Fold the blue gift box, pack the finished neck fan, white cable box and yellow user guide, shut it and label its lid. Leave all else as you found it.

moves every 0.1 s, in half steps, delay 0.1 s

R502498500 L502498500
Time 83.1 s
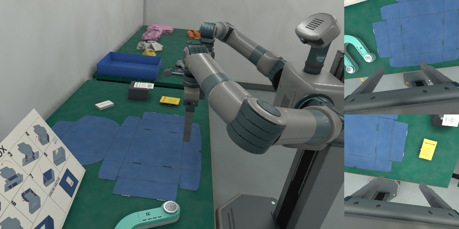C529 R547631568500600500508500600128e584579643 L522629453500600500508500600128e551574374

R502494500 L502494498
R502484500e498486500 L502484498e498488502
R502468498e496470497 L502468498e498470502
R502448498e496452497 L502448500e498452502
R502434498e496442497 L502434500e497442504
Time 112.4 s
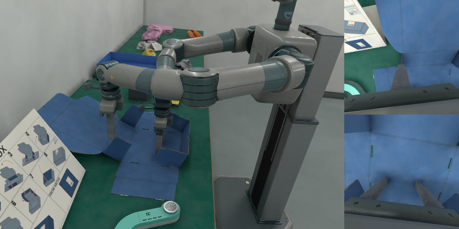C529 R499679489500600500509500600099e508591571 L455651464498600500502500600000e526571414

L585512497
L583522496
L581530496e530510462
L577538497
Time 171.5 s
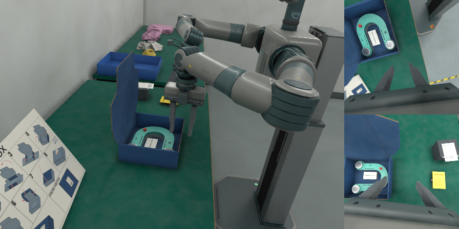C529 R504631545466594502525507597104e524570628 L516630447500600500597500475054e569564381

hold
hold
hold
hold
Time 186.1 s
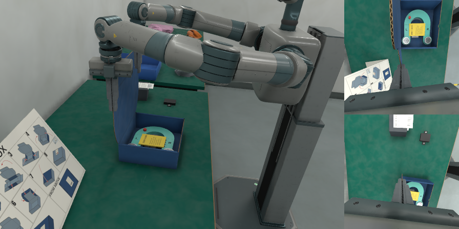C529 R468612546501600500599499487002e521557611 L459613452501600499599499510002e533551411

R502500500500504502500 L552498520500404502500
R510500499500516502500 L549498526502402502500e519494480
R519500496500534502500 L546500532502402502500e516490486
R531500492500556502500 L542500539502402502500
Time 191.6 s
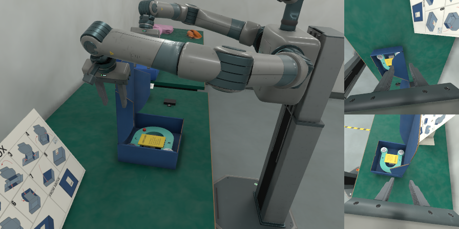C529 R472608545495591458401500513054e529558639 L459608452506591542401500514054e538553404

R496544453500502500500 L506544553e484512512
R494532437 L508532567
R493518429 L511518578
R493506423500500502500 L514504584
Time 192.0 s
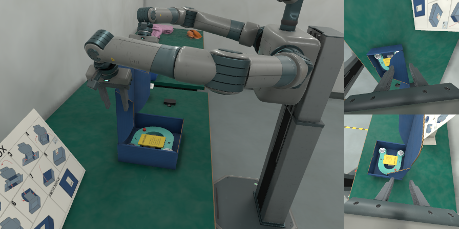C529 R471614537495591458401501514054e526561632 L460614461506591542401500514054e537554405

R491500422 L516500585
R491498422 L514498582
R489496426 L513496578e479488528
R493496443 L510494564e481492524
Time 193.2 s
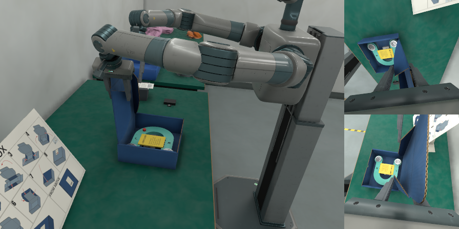C529 R465614520495591458401500514054e521561615 L459614479507591541401501514044e531552413

R500498502500502502460 L502498502500500502490
R502498502500502502490 L502498502500500502490
R502498502500500500493 L500496502500500502469
hold
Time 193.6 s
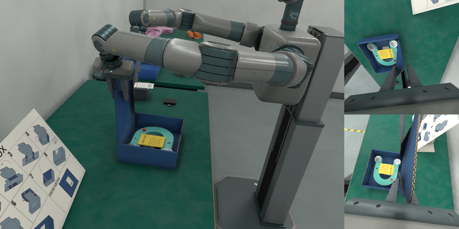C529 R465614520494591458401500514034e521561615 L459614479506591541401500515010e531552413

hold
hold
hold
L502498502500498502500
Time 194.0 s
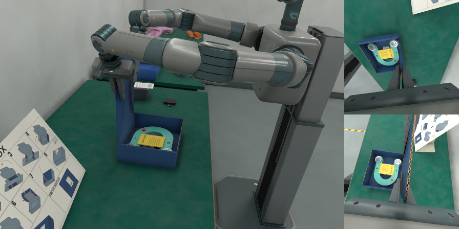C529 R464614520495591458401501514009e521561614 L459614479507591541401501515010e531552413

hold
R502498502500502502497
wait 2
R502498502
hold
R504498502500502502540 L502498500500498502540
R511498507500502502540 L509498495500498502540
R519498510500502502539 L515498490500498502539
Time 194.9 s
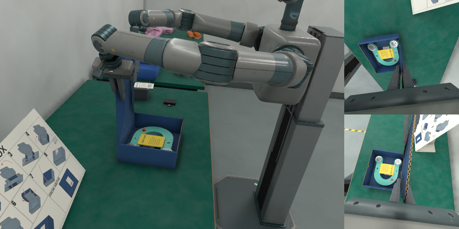C529 R465614520495591458401501514030e521561615 L459614479506591541401500515031e531552413

R519496510 L517496490
R515496506
hold
hold
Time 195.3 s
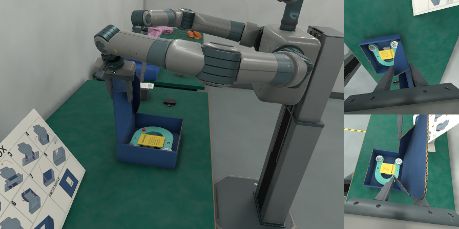C529 R467614521494591458401500514054e522560617 L461614477505591541401500514054e533552410

hold
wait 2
R506492519 L501488476
R508486537 L497476445
R512476564 L492456404500500500500
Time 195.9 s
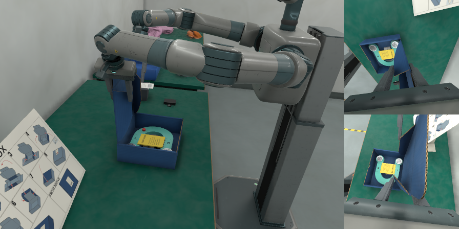C529 R467614522494591458401500514054e522560619 L460614476506591541401500514054e534552409

R516468581 L489438388498502500536
R518468581 L488412432492504497500e493464523
R516472570 L490392501486506496500e468438563
R510482548 L489382571478508497500
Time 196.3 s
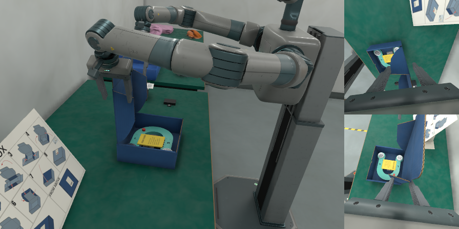C529 R469610533494591458401500514053e526558630 L458604462507591540401501515090e535548410

L490386612472506499500
L488396632468504502500
L481406637463502506500
R504496500 L471414640461500509500e450420675
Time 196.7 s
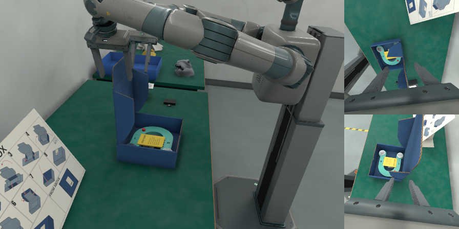C529 R470608538494591458401500514053e526558632 L456587477508596527402504518090e527535428

L459422636458496513500
L455448617462494514500
L455472591468494512500
L469494555
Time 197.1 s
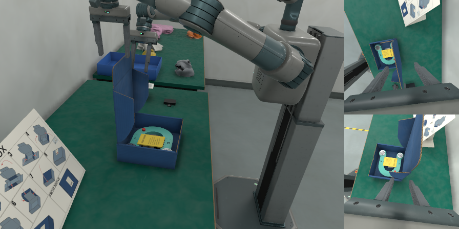C529 R470608538494591458401500514053e526557632 L450576497503600506401502516090e521526455

L483500526
L495500507
hold
L504498500500500502500
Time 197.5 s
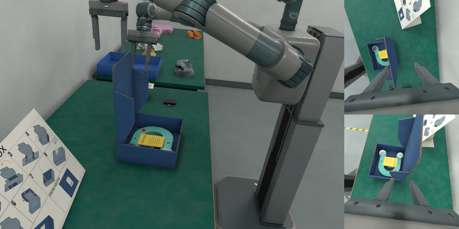C529 R470608538494591458401500514053e526557632 L446576502501600500401501514090e520526461

L504498502
hold
R502500502500498500500 L502500500
R505500507502490500500 L502504500
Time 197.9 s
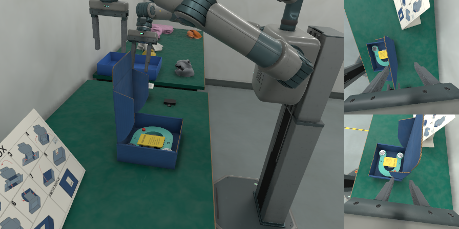C529 R470608538494591458401500514053e526558632 L446576502500600500401500514090e520526461

R508500513502482500482 L500512500
R511500524504470500500 L498522502
R512500534506460501500 L496528502
R514502538508452501500 L496528502
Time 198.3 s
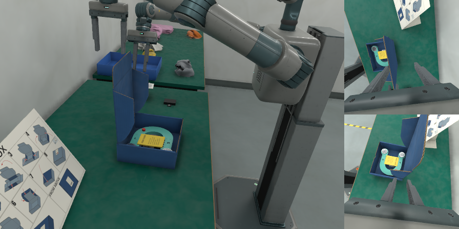C529 R471608540498591459400500504035e526558632 L446579502500600500401500514090e519527461

R513502540510448501500 L500524500
R516502538510448501500 L512514499
R515502540510448503500 L527508497
R515504540508448503500 L545506493e513488461
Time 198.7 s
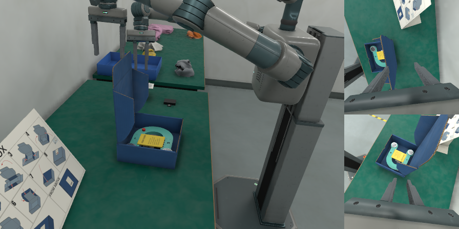C529 R472609546508593464403499477035e526559630 L446582502500600500401500514090e519528459

R513506542508448503500 L560508491
R511506542508448501500 L568514490
R511506540510448503500 L572522491
R511506540510448503500 L570532490
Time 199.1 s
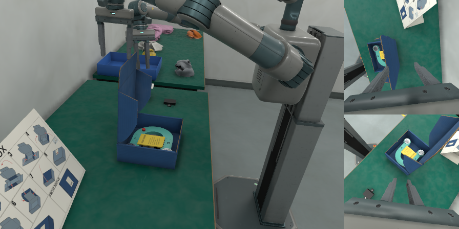C529 R474610552515595471413499451035e525559629 L454582501500600500401500514090e523525449

R511508540510448503500 L566540490
R509508541510448503500 L560552491
R509508543509448505500 L551564492e512514451
R507510543509448505500 L541576493
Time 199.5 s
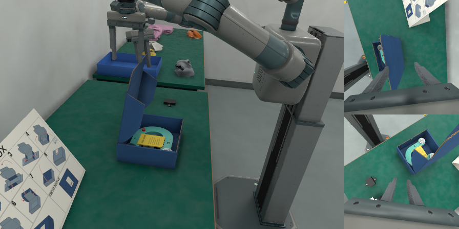C529 R476611558520596481430501429035e524559627 L465585500502600500401502514091e526525441

R507510543509448505500 L529592495
R505512541509448505500 L517594496
R509508541509448505500 L512580497
R513506542509448507500e507480509 L506572499
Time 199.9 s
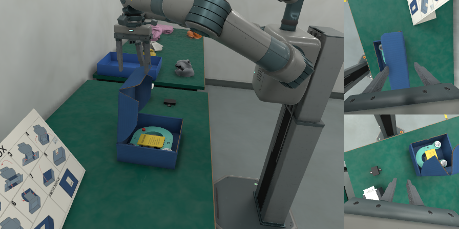C529 R476613565521597492452503412035e525559628 L469598499502600500401502514090e526529436

R515506544509450507500e507478511 L504568498
R511510544509450509500e508478515 L523554497
R509512543507450507500 L547538494500500502477
R509514541507448507500 L570532488e521500462
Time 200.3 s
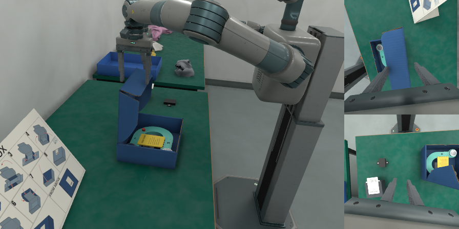C529 R478615571518598502478506403035e526555631 L471607499501600500401501514088e525533433

R511512542507448509500 L584532488500500502492
R511512542509448509500 L590544487
R509514543509450511500 L592558487
R507516543507450511500 L590572487
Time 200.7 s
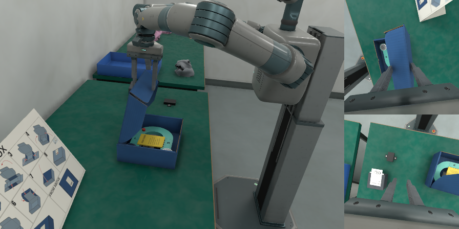C529 R479617578512599510505510401035e528555635 L483613497499600500401499514065e530533425

R507516543507450511500 L588584487
R509516545507450511500 L582594488e501536472
R509516545506448513500 L574602491500500498506e494540481
R509518545506450513500 L557606493e487546492
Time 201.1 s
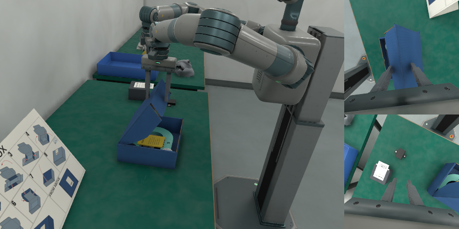C529 R480619584502599516531515406035e531556642 L496625495499600500401499514065e531537420

R509520543506450515500 L543608495500500498512e482550498
R509522543506450515500 L527606497
R511522544506450515500 L512598497500500500520
R511522546504450515500 L508590499
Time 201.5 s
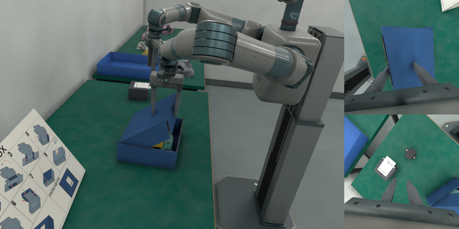C529 R481623591489598518554521418035e536557651 L502641494500600500401500514099e529545419

R511524546504450517500 L506576501500500500505
R511524546504450519500 L510570499
R511526546504452519500 L516560498500500500518
R511528544504452521500 L516556498
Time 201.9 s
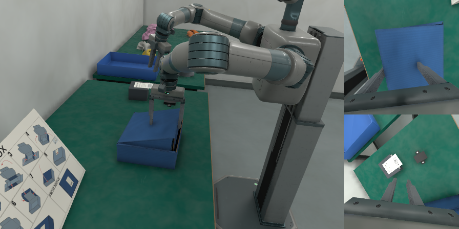C529 R483627598476596516571529436035e543560662 L503653494499600500401499514125e526551420

R511530544502452520500 L514544498e489520509
R515530544501452522500 L510528499e491512509
R517530546501452524500 L506510499
R517534546501454526500 L506490499
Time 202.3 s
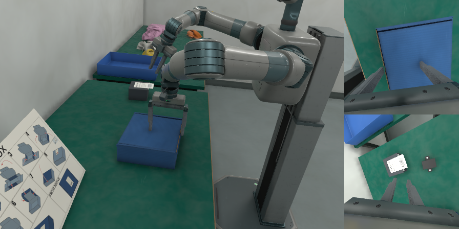C529 R484631605462592509581538456035e553565674 L505659494498600500401498514128e525553420

R517538544499454526500 L504468498498502496460
R517540544499456528500e599544577 L491440489498502496460
R521542545498458530500e606544573 L473422475500500498460
R523544543498460532500 L450434450500500500460
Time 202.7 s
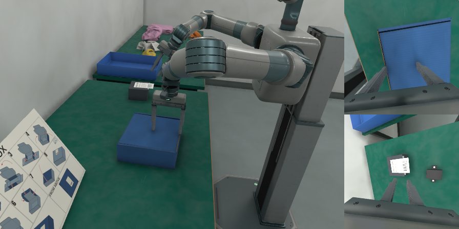C529 R486638612448585498583550477035e568572687 L504655493500600500401500514079e527550419

R525548541496460534500 L428458429500500500460
R527554540495462538500 L412480413500500500460
R528558538495466540500 L402490408500500500461
R525558527495474538500 L401492405e513514479
